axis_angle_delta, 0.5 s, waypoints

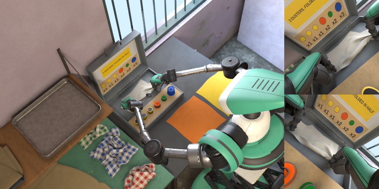R 672 -12 25, -1 4 -100, 99 15 0, 0, tips 13 52 121, 22 44 123, 1 55 125, -10 43 56, -22 42 51. L 681 187 30, 0 -6 -100, -99 14 -1, 0, tips 16 -34 123, 23 -45 124, 6 -42 123, -10 -43 56, -22 -42 51. Base. Camera -218 755 1751, 45 -33 -83, -70 -71 -10

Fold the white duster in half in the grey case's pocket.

right position: 0.0 0.0 -0.3; gripper: 3.1; thumb: 0.2 -3.2 0.4; index: 0.2 2.4 0.3; middle: 0.6 1.7 0.1; ring: 0.0 -0.2 0.7; little: 0.0 -0.3 0.6
left position: -0.2 0.0 -0.5; gripper: 3.1; thumb: -0.1 1.1 0.1; index: 0.1 -2.7 0.1; middle: 0.0 -2.9 0.2; ring: 0.0 0.2 1.0; little: 0.1 0.2 0.8
base: 0.0 0.0 0.0
